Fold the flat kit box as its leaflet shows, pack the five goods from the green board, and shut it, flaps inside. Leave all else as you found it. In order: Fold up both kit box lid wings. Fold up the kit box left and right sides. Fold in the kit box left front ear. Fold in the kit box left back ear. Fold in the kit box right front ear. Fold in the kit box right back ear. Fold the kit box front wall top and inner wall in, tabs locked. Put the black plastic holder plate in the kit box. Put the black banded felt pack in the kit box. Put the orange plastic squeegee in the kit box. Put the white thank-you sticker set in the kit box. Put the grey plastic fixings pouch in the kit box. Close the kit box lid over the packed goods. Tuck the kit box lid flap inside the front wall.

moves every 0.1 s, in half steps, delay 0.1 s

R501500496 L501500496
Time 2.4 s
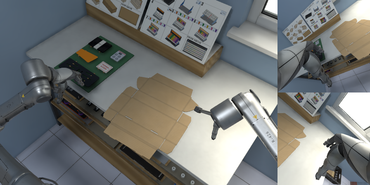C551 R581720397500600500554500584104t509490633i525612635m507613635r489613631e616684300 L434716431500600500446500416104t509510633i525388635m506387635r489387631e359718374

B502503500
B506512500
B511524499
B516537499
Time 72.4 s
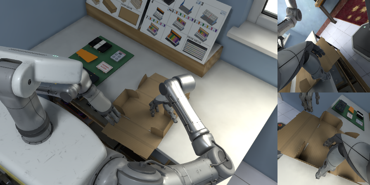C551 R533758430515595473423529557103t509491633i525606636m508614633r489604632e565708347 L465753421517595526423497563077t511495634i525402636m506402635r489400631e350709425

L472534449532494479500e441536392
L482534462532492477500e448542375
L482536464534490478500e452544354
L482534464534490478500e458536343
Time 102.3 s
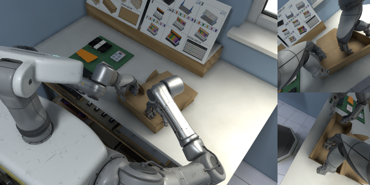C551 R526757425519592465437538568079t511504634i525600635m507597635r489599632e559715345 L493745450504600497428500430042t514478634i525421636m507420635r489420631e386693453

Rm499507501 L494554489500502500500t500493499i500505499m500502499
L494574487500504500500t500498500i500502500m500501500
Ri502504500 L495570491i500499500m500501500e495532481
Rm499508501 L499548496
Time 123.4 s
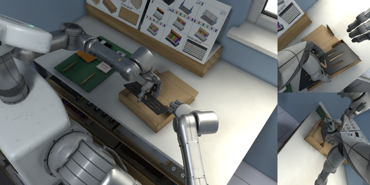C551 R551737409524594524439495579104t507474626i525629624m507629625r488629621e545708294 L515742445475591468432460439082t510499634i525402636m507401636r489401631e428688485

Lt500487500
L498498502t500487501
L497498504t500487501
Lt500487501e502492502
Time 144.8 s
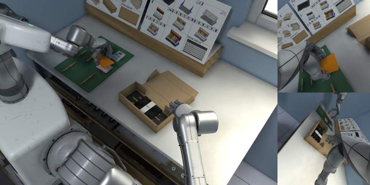C551 R551737409524594524439495579104t507474626i525629624m507629625r488629621e545708294 L464741503506600496434501425053t512490634i525421636m507421635r489421632e357670492

L579498418500506502500t500486499
L577498420t500486499
L579498418498504502500t500486499e592550506
L577498420498504500500t500486499e595542502
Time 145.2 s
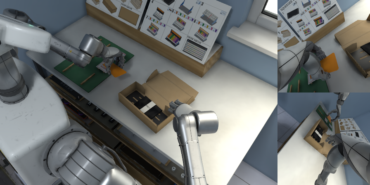C551 R551737409524594524439495579104t507474626i525629624m507629625r488629621e545708294 L480741486505600495432500427053t512490634i525421636m507421635r489421632e374681494

L577498420498504500500t500486499
L577498420498504500500t500486499
L577498418500504502500t500486499
L577498420500504502500t500486499e607532480
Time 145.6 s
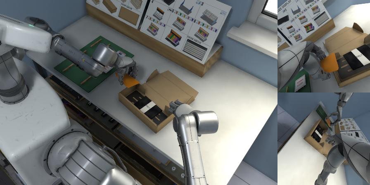C551 R551737409524594524439495579104t507474626i525629624m507629625r488629621e545708294 L496741470504600494430498429053t512490634i525421636m507421635r489421632e394690492

L579498420498504500500t500486499e608526476
L577500420498504500500t500486499e602524471
L572514423498504502500t500486499e596528462
L565532432500504502500t500486499e582530457
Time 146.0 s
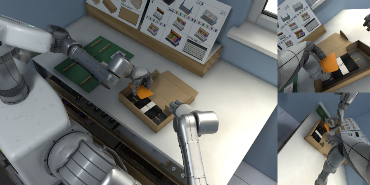C551 R552737409524594524439495579104t507474626i525629624m507629625r488629621e545708294 L512742454502600493428497431053t512490634i525421636m507421635r489421632e415695486

L540556456t500486499e545534463
L513570484t500486499e509536473
L496564499t500486499e489530484
L493548503t500490500i500506499m499503500e490522488
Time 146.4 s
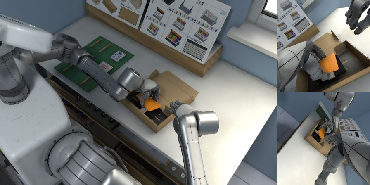C551 R552737409524594524439495579104t507474626i525629624m507629625r488629621e545708294 L517755448502600493427496432053t512490634i525421636m507421635r489421632e421702479

L496526501t500497500i500502500m500501500r500501500
L500508502t500501500i500499500m501500500r500499500
Lm500499500
Li500499500r500498500
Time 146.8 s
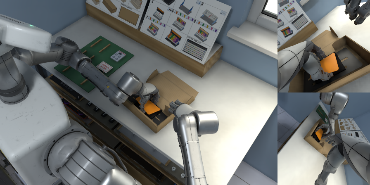C551 R552737409524594524439495579104t507474626i525629624m507629625r488629621e545708294 L518758448502600493427497432056t512492634i525419636m507420636r489420632e420703479

Lt500501500i500499500m500498500
Lt500502500i500498500m500497500r500497500
Lt499505500i500493500m500492500r500493500
Lt499506500i500488500m500487500r500487500
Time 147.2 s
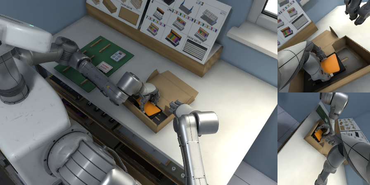C551 R551737409524594524439495579104t507474626i525629624m507629625r488629621e545708294 L518758448502600493427497432062t511494634i525416636m507416636r489416632e420703479

Lt499503500i500489500m500488500r500489500
Lt500500499i500494499m500493499
Lt500498500m500499500
Lt500497500
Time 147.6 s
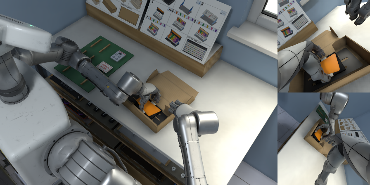C551 R551737409524594524439495579104t507474626i525629624m507629625r488629621e545708294 L518758448502600493427497432075t511496634i525406635m507405636r489405632e420703479

Lt500497500
L498494500t501497500
L500468502
L497440506
L483428517e491462529
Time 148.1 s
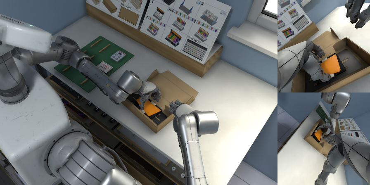C551 R552737409524594524439495579104t507474626i525629624m507629625r488629621e545708294 L518753449502600493427497432072t511493634i525406635m507405636r489405632e420701480

L464434532e471458538
L440450553e438462542
L424468566e414466542
L420482577500498500500e402468536
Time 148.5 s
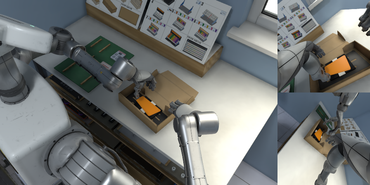C551 R552737409524594524439495579104t507474626i525629624m507629625r488629621e545708294 L507742459503600493427497432072t511493634i525406635m507405636r489405632e409693488

L421492582500494498500e402468528
L425498582502492498500e403468522
L425500582502492498500e406466516
L425500582502492498500e409466511
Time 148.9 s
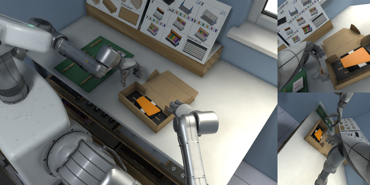C551 R551737409524594524439495579104t507474626i525629624m507629625r488629621e545708294 L492741476504600494430499428072t511493634i525406635m507405636r489405632e388687493

L425500584502492498500e408462506
L425502582502492498500e415462501
L427500585504492499500i500499500m500499499r500499500e419458498
L427500585504492499500e426458495
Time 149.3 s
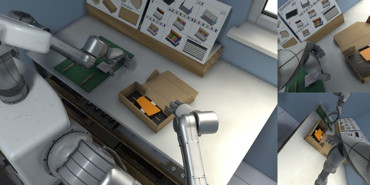C551 R551737409524594524439495579104t507474626i525629624m507629625r488629621e545708294 L477742493506600496434501425072t511493634i525405635m507405636r489405632e370678494

L427498583503492496500e428456492
L425500580503492496500e435460489
L430500577502492498500e445464489
L455498549e469478493
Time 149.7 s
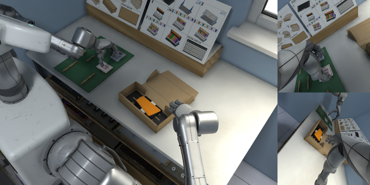C551 R551737409524594524439495579104t507474626i525629624m507629625r488629621e545708294 L462742510508600498438503421072t511493634i525405635m507404635r489405632e356669491

L483498517e490492498
L500498500e502498502
hold
hold
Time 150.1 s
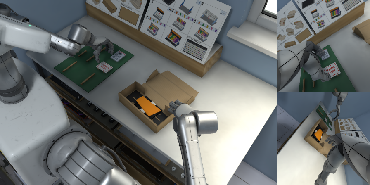C551 R551737409524594524439495579104t507474626i525629624m507629625r488629621e545708294 L460742513508600498439503421072t511493634i525405635m507404635r489405632e354668491

L497530495502502500500
L497562493502504500500
L499578492
L499568494500502498500
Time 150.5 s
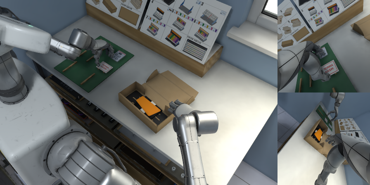C551 R551737409524594524439495579104t507474626i525629624m507629625r488629621e545708294 L460752512507600499438503422072t511493634i525405635m507404635r489405632e355675490

L499556496
L498538498
L500520498
L498506498502500500500
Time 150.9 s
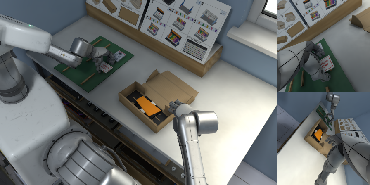C551 R551737409524594524439495579104t507474626i525629624m507629625r488629621e545708294 L460761512508600499437504422073t511494634i525405635m507404635r489405632e356681488

hold
Lt500498500i500503500m500502500r500501500
Lt501495500i500506500m500505500r500505500
Lt501491500i500509500m500508500r500508500
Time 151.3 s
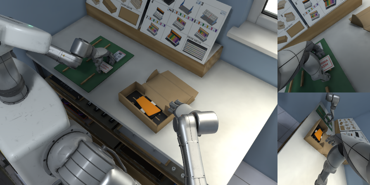C551 R551737409524594524439495579104t507474626i525629624m507629625r488629621e545708294 L460761512508600499437504422069t512493634i525408635m507407635r489406632e356681488

Lt502488500i500510500m500510500r500510500
Lt502487500i500511500m500511500r500510500
Lt502488500i500499500m500511500r500511500
Lt501494500m500506500r500499500
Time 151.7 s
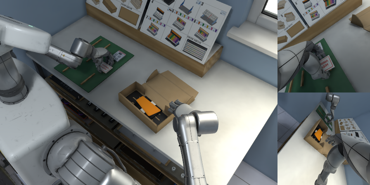C551 R551737409524594524439495579104t507474626i525629624m507629625r488629621e545708294 L460761512508600499437504422053t513486634i525415635m507418635r489417632e356681488

Lt500496500i499503500m500499500r500501499
Lt500492499i499506500m499500499r500502499
Lt500491500i500507500m499502499r500502500
L498500498t500490499i500507499m500505499
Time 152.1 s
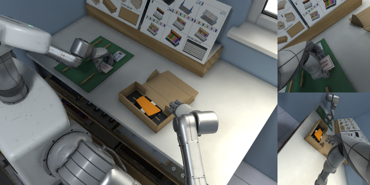C551 R551737409524594524439495579104t507474626i525629624m507629625r488629621e545708294 L460761512508600499437504422052t513484634i525415636m506416635r489417631e356682488

L498490498t500489499i500507499m500506499
L498478498t500489499i499507499m500507499r500502500e503480509
L498462498t500488499
L500454498t500488499
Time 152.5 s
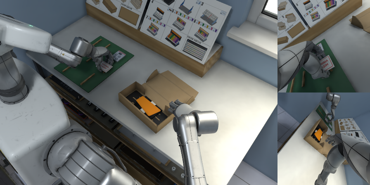C551 R551737409524594524439495579104t507474626i525629624m507629625r488629621e545708294 L460757512508600499437504422051t513484634i525417635m506417636r489417632e355678489

L500468498t500488498r500502500
L498486498t500487498
Lt500487498
Lt500488499
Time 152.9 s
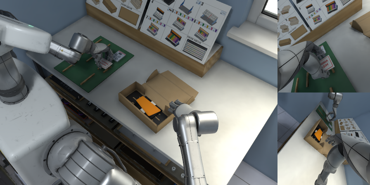C551 R551737409524594524439495579104t507474626i525629624m507629625r488629621e545708294 L460753512508600499437504422051t513484634i524417635m506417636r489418632e355676489

Lt500488499
Lt500488499
L510480488500502500500t500487498
L530452465t500487498
L550438444498504502500t500487498
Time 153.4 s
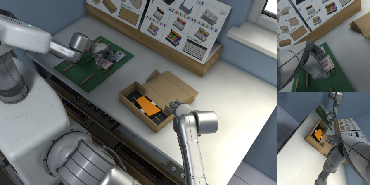C551 R551737409524594524439495579104t507474626i525629624m507629625r488629621e545708294 L462749509508600499437504423051t513484634i524417635m506418636r489418632e356675490

L561446427t499488499
L569466421497504504500t499488499e568522516
L571482417498506502500t499488499e579532512
L572492415498506502500t499487498e584540506
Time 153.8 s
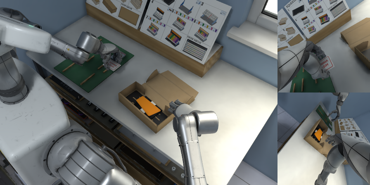C551 R551737409524594524439495579104t507474626i525629624m507629625r488629621e545708294 L476741494506600497434502425051t513484634i524417635m506418636r489418632e369678493

L572498415498506502500t499487498e589546501
L572498415t499487498e594542498
L571498417498504502500t499488498
L572498415498506502500t499488499i500505500
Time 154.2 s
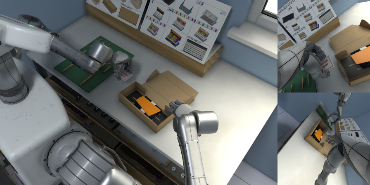C551 R551737409524594524439495579104t507474626i525629624m507629625r488629621e545708294 L491741477505600496432500427051t513484634i524417635m506418636r489418632e387687493

L571498417498506502500t499487499
L571498417498506502500t499487498e601530477
L571498417t499487498i500505499e602524473
L569506419500504502500t499487498e599524466
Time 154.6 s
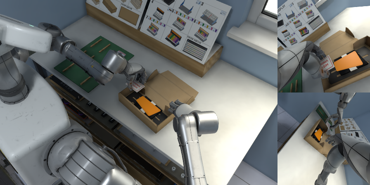C551 R551737409524594524439495579104t507474626i525629624m507629625r488629621e545708294 L506741460503600494429498429051t513484634i525417636m506418636r489418632e407694488

L567520420498506502500t498488498e590530459
L551542438t498488498e564532460
L526560468t498487498e528534468
L504566490t498487498e499532480
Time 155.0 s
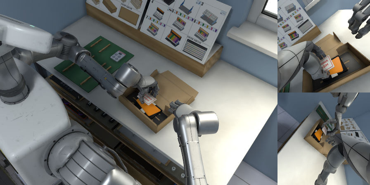C551 R552737409524594524439495579104t507474626i525629624m507629625r488629621e545708294 L517749447502600493427496431051t513484634i525417635m506418636r489418632e421700481

L496556501t498487498e490526486
L496536501t498488498e492516490
L498514502t498488499e497506495
Lt499494500i500503500m500503499r500501500
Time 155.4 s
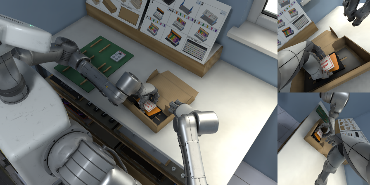C551 R551737409524594524439495579104t507474626i525629624m507629625r488629621e545708294 L516758447502600493427497431051t513484634i525417635m506418636r489418632e420704478

L498500502t500499500i500499500m500500501r500500501
Lt500500499m500499500r500499500
Li500499500m500499500
Lt500501500i500499500m500499499r500498499
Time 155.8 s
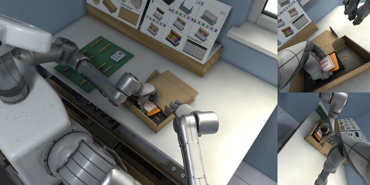C551 R551737409524594524439495579104t507474626i525629624m507629625r488629621e545708294 L517758447502600493427497431054t513486633i525416635m506416636r489417632e419704478

Li500499500m500499500r500498500
Lt499504501i500496500m500496500r500495500
Lt500503500i500495500m500495500r500495500
Lt500501500r500495500
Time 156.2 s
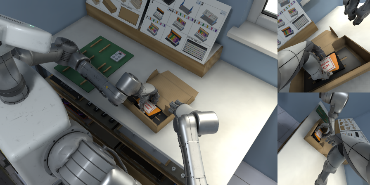C551 R551737409524594524439495579104t507474626i525629624m507629625r488629621e545708294 L516758447502600493427497431061t512489634i525412635m506412636r489412632e419704478

Lt500499500
L498482500
L500452502t500499500
L492432513
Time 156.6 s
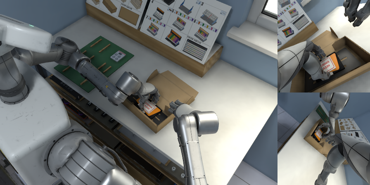C551 R552737409524594524439495579104t507474626i525629624m507629625r488629621e545708294 L517754448502600493428497431061t512488634i525411635m506411636r489410632e420702479

L475432528e482460533
L451444548e452458542
L432460565e425460544
L430476579500498500500t500501500i500498500m500498500r500498500e414464538
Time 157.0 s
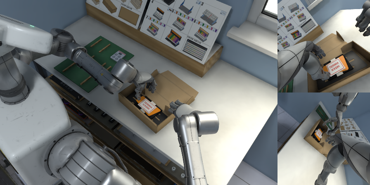C551 R552737409524594524439495579104t507474626i525629624m507629625r488629621e545708294 L508742457503600493427497431061t512488634i525411635m506411636r489410632e411695487

L442490591502496498500e418464530
L452496599502494498500t500503500i500497500m500497500r500497499
L458498602502494498500t499503500i500497500m500497500
L460500603502492498500r500498500
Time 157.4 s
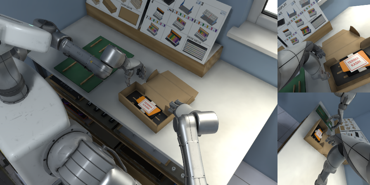C551 R551737409524594524439495579104t507474626i525629624m507629625r488629621e545708294 L498741476504600494430499429067t512490634i525407635m507407636r489407631e394688492

L462500605502492498500t499504500i500497500m500497500r500497500e445468513
L460500603502492498500t500503500e449466512
L460498603502492498500t499504500i500496500m500496500r500496500e452466510
L460500603502492498500t500502500i500498500m500498500r500498500e456470507
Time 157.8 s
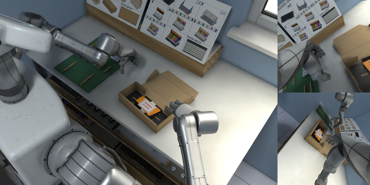C551 R551737409524594524439495579104t507474626i525629624m507629625r488629621e545708294 L490742498505600496434500425074t511494634i525404635m507404636r489403631e383681495

L460498603503492496500t499504500i500496500m500495500r500496500
L460498603505494497500t500502500i500498500m500498500r500498500
L460500603504494499500t499505500i500495500m500495500r500495500
L460500601502492498500t500503500i500498500m500498500r500498500
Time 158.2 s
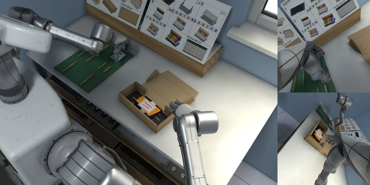C551 R551737409524594524439495579104t507474626i525629624m507629625r488629621e545708294 L483742520506600498437502422082t511498634i525400636m507400636r489399631e375676495

L460498603502492498500t499505500i500495500m500495500r500495500
L468498580502494498500e493484503
L485496540502496498500
L497498508
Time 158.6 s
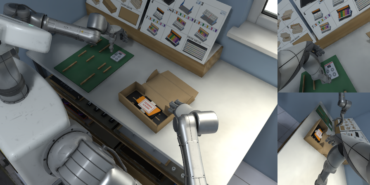C551 R551737409524594524439495579104t507474626i525629624m507629625r488629621e545708294 L477742536508600498441503420092t510503634i525395636m507395636r489395631e372672496

hold
hold
hold
hold
hold
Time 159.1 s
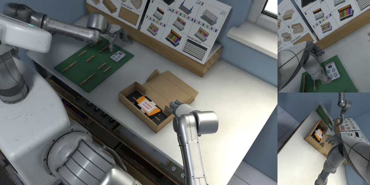C551 R551737409524594524439495579104t507474626i525629624m507629625r488629621e545708294 L477742536508600499441504419092t510503634i525395636m507395636r489394631e372673496

hold
L499532496
L499562494500498500500
L499578494
L499568496
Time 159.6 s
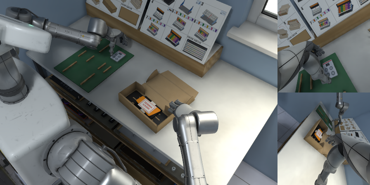C551 R551737409524594524439495579104t507474626i525629624m507629625r488629621e545708294 L477752535508600499441503419092t510503634i525395636m507395636r489394631e374679494

L499554496
L499538496e513522494
L498520498
hold
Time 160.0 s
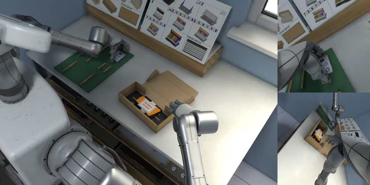C551 R551737409524594524439495579104t507474626i525629624m507629625r488629621e545708294 L477761535508600499441503419093t510504634i525395636m507395636r489394631e376684493

hold
Lt500498500i499501500m500501500r500502500
Lt501495500i499505500m500505500r500505500
Lt501492500i500508500m500508500r500508500
Lt502488501i500510500m500511500r500510500
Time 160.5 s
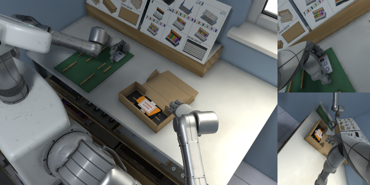C551 R551737409524594524439495579104t507474626i525629624m507629625r488629621e545708294 L477761535507600499442503419087t510502633i525400636m507398636r489400631e376684493

Lt502486501i500510500m500512500r500511500
Lt502486501i500510500m500512500r500511500
Li500510500m500511500r500505500
Lt500499500i500499500m500500499r499500500
